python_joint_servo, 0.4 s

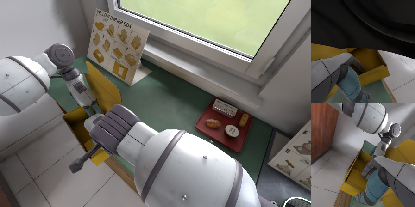R joints 112 9 -90 89 69 -52 19, 699 287 854, 1 0 -100, 43 90 1, 59, tips 21 20 153, 30 102 155, 6 95 154. L joints 93 46 -51 55 95 -97 -98, 805 468 798, 3 10 -99, 21 97 10, 77, tips 21 -9 153, 30 -106 155, 6 -106 155. Torso joints 370. Base. Camera 551 49 1347, 61 23 -76, 42 -91 6
right.servo_j([1.960, 0.164, -1.573, 1.553, 1.205, -0.916, 0.332])
right.gripper.move(0.059)
right.move_thumb(0.021, 0.020, 0.153)
right.move_index(0.030, 0.102, 0.155)
right.move_middle(0.006, 0.095, 0.154)
left.servo_j([1.625, 0.806, -0.889, 0.969, 1.659, -1.702, -1.705])
left.gripper.move(0.077)
left.move_thumb(0.021, -0.009, 0.153)
left.move_index(0.030, -0.106, 0.155)
left.move_middle(0.006, -0.106, 0.155)
torso.move(0.370)
base.move(0.000, 0.000, 0.000)

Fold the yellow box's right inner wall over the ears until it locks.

right.servo_j([1.956, 0.154, -1.572, 1.526, 1.240, -0.920, 0.291])
right.gripper.move(0.057)
right.move_index(0.030, 0.097, 0.155)
right.move_middle(0.006, 0.097, 0.155)
left.servo_j([1.617, 0.805, -0.901, 0.975, 1.635, -1.681, -1.705])
left.gripper.move(0.079)
left.move_index(0.030, -0.112, 0.154)
